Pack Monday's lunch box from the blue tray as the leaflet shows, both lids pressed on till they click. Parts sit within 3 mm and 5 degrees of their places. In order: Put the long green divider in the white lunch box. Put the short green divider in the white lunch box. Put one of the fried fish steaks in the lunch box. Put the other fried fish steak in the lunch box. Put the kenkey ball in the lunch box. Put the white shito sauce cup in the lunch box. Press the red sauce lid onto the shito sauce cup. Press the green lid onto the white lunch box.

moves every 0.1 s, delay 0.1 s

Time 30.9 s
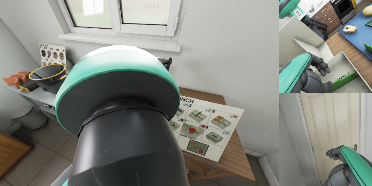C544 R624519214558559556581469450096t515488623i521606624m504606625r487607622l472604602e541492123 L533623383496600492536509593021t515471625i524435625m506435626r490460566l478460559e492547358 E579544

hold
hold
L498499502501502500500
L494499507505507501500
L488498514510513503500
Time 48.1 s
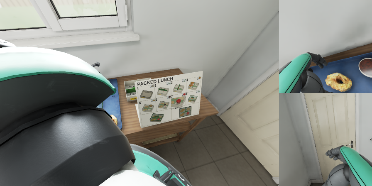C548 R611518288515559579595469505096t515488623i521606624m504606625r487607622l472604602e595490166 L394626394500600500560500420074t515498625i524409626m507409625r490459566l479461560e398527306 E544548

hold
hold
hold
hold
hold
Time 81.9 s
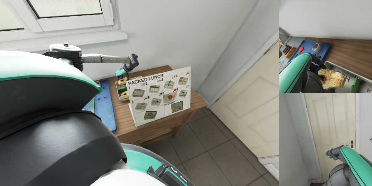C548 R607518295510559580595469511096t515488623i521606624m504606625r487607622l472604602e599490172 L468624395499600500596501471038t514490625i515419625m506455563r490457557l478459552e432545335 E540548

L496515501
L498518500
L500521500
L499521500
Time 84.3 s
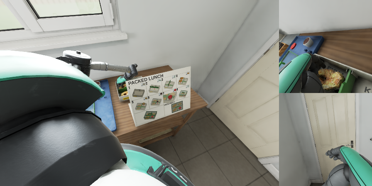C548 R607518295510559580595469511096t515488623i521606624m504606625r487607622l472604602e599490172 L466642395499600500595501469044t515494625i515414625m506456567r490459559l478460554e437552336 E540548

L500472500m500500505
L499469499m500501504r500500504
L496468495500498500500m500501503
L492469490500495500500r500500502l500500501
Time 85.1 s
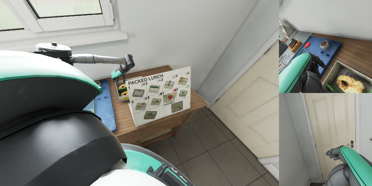C548 R607518295509559580595470511096t515488623i521606624m504606625r487607622l472604602e599490172 L459621387499600504599501485043t515493625i515413625m506457574r490460566l479461560e425543332 E540548

L473499465503480500500
L474500465503480500500
L475501463502480500500
L476500463502480500500
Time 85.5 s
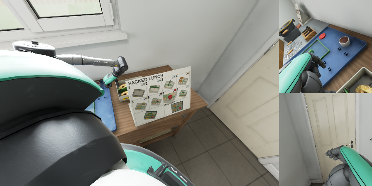C548 R607518295509559580595470511096t515488623i521606624m504606625r487607622l472604602e599490172 L449620373498600509599501512043t515493625i515413625m506457574r490460566l479461560e415539326 E540548

L476500462502480500500
L476500462502480500500
L477501461501480500500
L478501461501480499500
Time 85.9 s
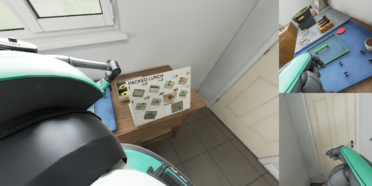C548 R607518295510559580595469511096t515488623i521606624m504606625r487607622l472604602e599490172 L439620358496599512592500539043t515493625i515413625m506457574r490460566l479461560e407535319 E540548

L479501461501480499500e481490478
L479500460501480500500
L480500460500480500500
L480500459500480500500
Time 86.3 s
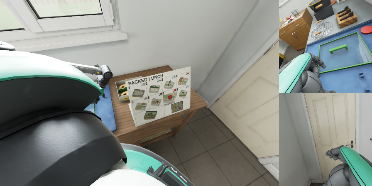C548 R607518295510559580595469511096t515488623i521606624m504606625r487607622l472604602e599490172 L431621342493599512578498562043t515493625i515413625m506457574r490460566l479461560e400530310 E540548

L481499460500480499500
L481499459500480499500
L481500459499480500500
L482500459498480500500e490487470
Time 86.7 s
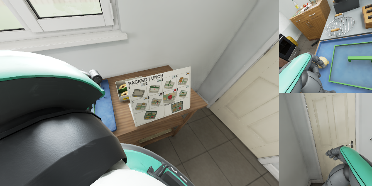C548 R607518295510559580595469511096t515488623i521606624m504606625r487607622l472604602e599490172 L423620326491599511558497582043t515493625i515413625m506457574r490460566l479461560e394524299 E540548

L483502459498481500500e492489471
L484504460498481500500e493489471
L485508464498483500500
L488510470498486500500
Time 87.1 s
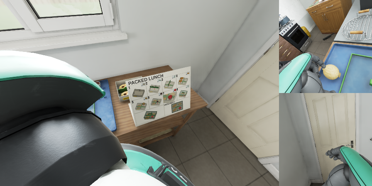C548 R607518295510559580595469511096t515488623i521606624m504606625r487607622l472604602e599490172 L416621309488599506534499594043t515493625i515413625m506457574r490460566l479461560e391519287 E540548

L492509479499490500500
L494506486499493500500
L496503492499496500500
L498502496
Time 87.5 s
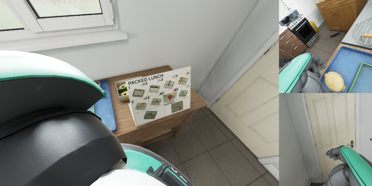C548 R607518295510559580595469511096t515488623i521606624m504606625r487607622l472604602e599490172 L413624301487599503522500598043t515493625i515413625m506457574r490460566l479461560e390516283 E540548

hold
hold
hold
L501507499500499500500t500506500i500494500
L503514498t500508500i500492500
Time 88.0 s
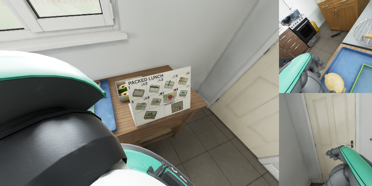C548 R607518295510559580595469511096t515488623i521606624m504606625r487607622l472604602e599490172 L412625300487599502521501598043t515493625i515413625m506457574r490460566l479461560e390516283 E540548

L502519498500499499500e500512510
L501520499
L500520500
L499519500
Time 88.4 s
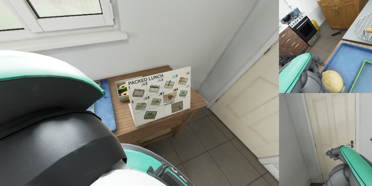C548 R607518295510559580595469511096t515488623i521606624m504606625r487607622l472604602e599490172 L413633300488599502519501598055t515501625i515406625m506457574r490460566l479461560e390520287 E540548

L499517500
L499515500
L499509500
hold
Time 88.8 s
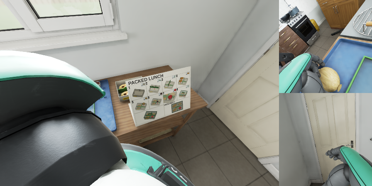C548 R607518295510559580595469511096t515488623i521606624m504606625r487607622l472604602e599490172 L412640300488599502519501598055t515501625i515406625m506457574r490460566l479461560e392523293 E540548

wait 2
Lt500496500i500505500
hold
Lt500496500i500505500
Lt499496500i500505500
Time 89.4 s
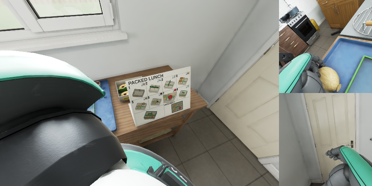C548 R607518295510559580595469511096t515488623i521606624m504606625r487607622l472604602e599490172 L412640300488599502519501598050t515498625i515409625m506457574r490460566l479461560e392524293 E540548

Li500505500
Lt500496500i500505500
Li500499500
Lt500499500i500502500
Lt500495500i501507500m500500499r500500499l500500499
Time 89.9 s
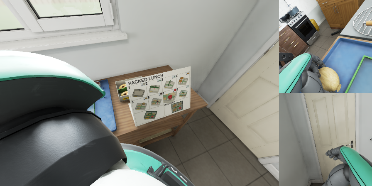C548 R607518295510559580595469511096t515488623i521606624m504606625r487607622l472604602e599490172 L412640300488599502519501598044t515494625i515414625m506457574r490460566l479461560e392524293 E540548

Lt500490500i501512500m500500497r500500497l501500497
Lt501489500i501512500
Lt501487499i501512499m500500497r500500497
L501494500m500500497r500500497l501500497
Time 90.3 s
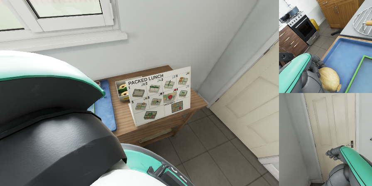C548 R607518295510559580595469511096t515488623i521606624m504606625r487607622l472604602e599490172 L412640300488599502519501598043t515494625i515416625m506456572r490460564l479461558e392524293 E540548

L501485500m500500497
L500475500m500500497r500500497
L500469499m500500497r500499497l500500498e495486474
L503467504500502500500e496488477
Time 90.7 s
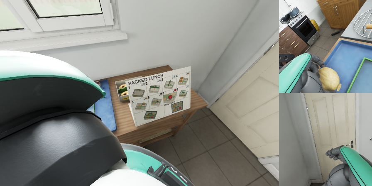C548 R607518295510559580595469511096t515488623i521606624m504606625r487607622l472604602e599490172 L412635300488599502519500598041t515492624i515417625m506456568r490460561l479461555e391521289 E540548

L508469514500505500500m500500497r500499497l500499498e498494488
L514474528500510500500e502502507
L521481541500515500500e504510523
L526488549500518500500m500499498r500499499l500499499e509517537
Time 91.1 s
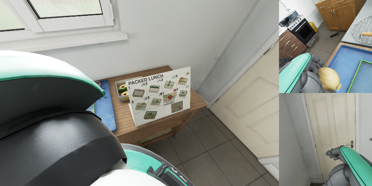C548 R607518295510559580595469511096t515488623i521606624m504606625r487607622l472604602e599490173 L415623306489599503526500597041t515492624i515417625m506456565r490459557l479460552e390518285 E540548

L529493553500519501500e511521542
L529498552500520501500
L530499551501520500500r499499499l500499499
L531500549500520500500
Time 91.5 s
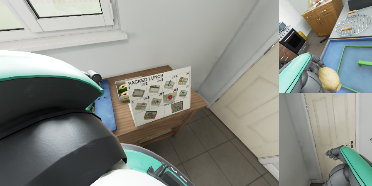C548 R607518295510559580595469511096t515488623i521606624m504606625r487607622l472604602e599490172 L426620325489599505550501587041t515492624i515417625m506455563r490458557l478459551e394526300 E540548

L532499549500520500500
L533499548501520500500
L534499547501521500500
L535500546501521500500
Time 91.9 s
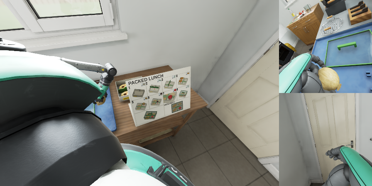C548 R607518295510559580595469511096t515488623i521606624m504606625r487607622l472604602e599490172 L439620345492599508572501570041t515492624i515417625m506455563r490457556l478458551e404533316 E540548

L536500545501521500500
L536500543501521500500
L537499542501521500500e533509523
L537499542501521500500
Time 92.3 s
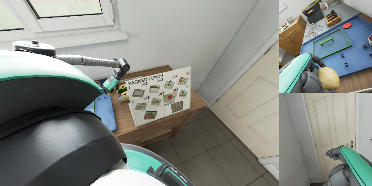C548 R607518295510559580595469511096t515488623i521606624m504606625r487607622l472604602e599490172 L454620364494599510589501546041t515492624i516417625m506455563r490457556l478458551e417540327 E540548

L538499542501521499500
L539500540501520499500
L540499539501520500500
L541500539501521500500
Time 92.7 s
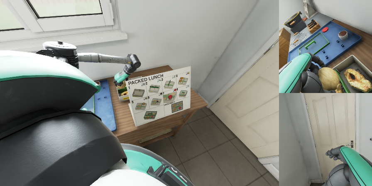C548 R607518295510559580595469511096t515488623i521606624m504606625r487607622l472604602e599490172 L469620380498599511598500519041t515492624i516417625m506455563r490457556l478458551e431543335 E540548

L541501538501521500500
L539502535501520499500
L535503531502518499500
L527503524502514500500
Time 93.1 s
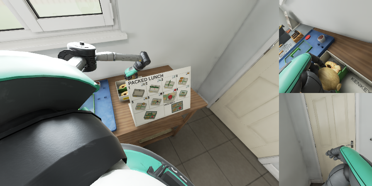C548 R607518295510559580595469511096t515488623i521606624m504606625r487607622l472604602e599490172 L486620395501599510600500491041t515492624i516417625m506455563r490457556l478458551e447545339 E540548

L519503517501510500500
L511502510501506500500
L505501506501503499500
L502500503
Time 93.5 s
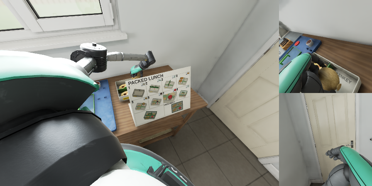C548 R607518295510559580595469511096t515488623i521606624m504606625r487607622l472604602e599490172 L495622403502599511597500477041t515492624i516417625m506455563r490457556l478458551e456547340 E540548

L500500501501501500500
hold
hold
L500499500
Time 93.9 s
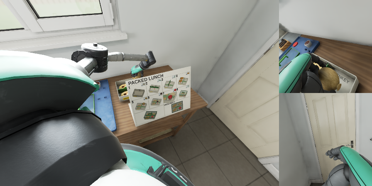C548 R607518295510559580595469511096t515488623i521606624m504606625r487607622l472604602e599490172 L496622403503599512597500475041t515492624i516417625m506455563r490457556l478458551e456547340 E540548

L500500500
L498502502499501500500
L496506503499502501500
L496512503500502501500
L498517501500502501500
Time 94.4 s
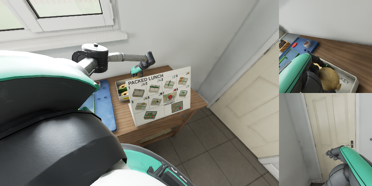C548 R607518295510559580595469511096t515488623i521606624m504606625r487607622l472604602e599490172 L495624404502599511596501473041t515492624i516417625m506455563r490457556l478458551e456547340 E540548

L500520500
L500521500t502489500i500511499
L500521500
L500520500
